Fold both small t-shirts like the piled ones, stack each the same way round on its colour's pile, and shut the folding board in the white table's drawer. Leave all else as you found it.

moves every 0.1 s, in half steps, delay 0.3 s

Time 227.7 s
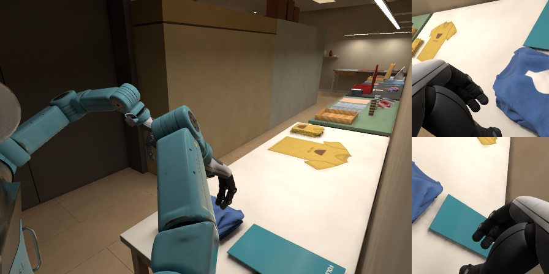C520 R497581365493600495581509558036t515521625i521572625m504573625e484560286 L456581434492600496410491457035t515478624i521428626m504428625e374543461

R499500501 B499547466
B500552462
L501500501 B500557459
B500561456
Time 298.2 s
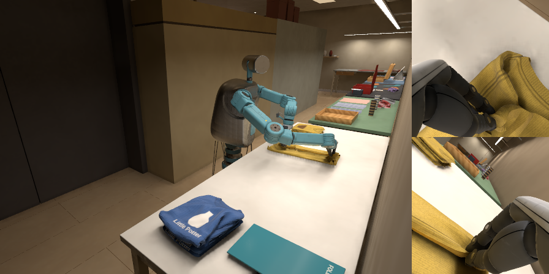C520 R682644575528591530563459567000t515539625i522548625m505547626e587603553 L620640605525591532555459573000t515463625i522450626m503454623e643586673

Rt500481500i500519500m499521501 Lt501518500i500480499m501481501
Ri500514499m499515501 Lm501488500
Rt500494501i500506500m499506500 Lt500505500i500495500
Rt500499500i500501500m500501500
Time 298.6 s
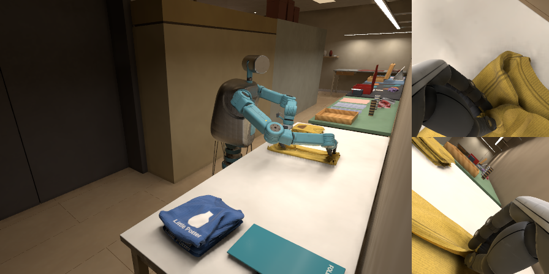C520 R682644575528591530562459567022t515528624i521566626m505565625e587603553 L620641605525591532555459573023t515472625i521434626m504434626e643586673

hold
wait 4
R496500496 L497500497
R493498490499500501500 L494498492
R487496485 L488498486499500501500
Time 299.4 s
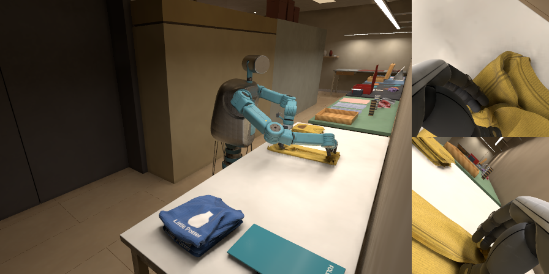C520 R682644575528591530562459567033t515523624i521571626m504571625e587603553 L620640605525591532555459573033t515478625i521429626m504429625e643586673

R481492479497500503500 L486494483497500503500
R473486474496500504500 L483486481496500501500
R470474471494502506500 L484476479494498503500
R473458479490510510500e465464464 L493462490492492506500
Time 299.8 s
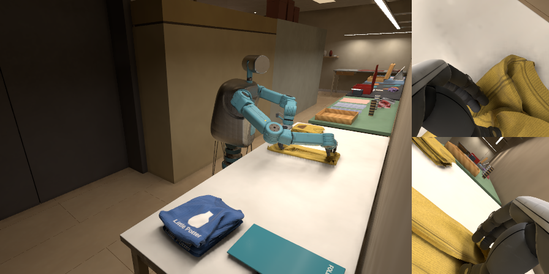C520 R680643572527592529563461567033t515523624i521571626m504571625e584602551 L618640602524592531555461573033t515478625i521429626m504429625e642585671

R476446491488520516500e465450461 L503450503487486507500e530474523
R474436498485522519500 L513438515486484509500e543454539
R472430501485522519500 L520432522487484510500e545442546
R470436499488524519500 L529440531490480507500e543446553
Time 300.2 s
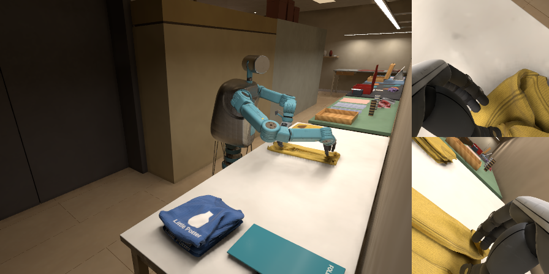C520 R674635567522596520571470564033t515523624i521571626m504571625e577595543 L616632600519594527552467579033t515478625i521429626m504429625e643582672

R469444501490524519500 L539450540494478503500e541446559
R468448502492524517500 L548456549497478503500e536454560
R465448502493524516500 L552454553499476501500
R465448502495524517500 L555454556499476501500
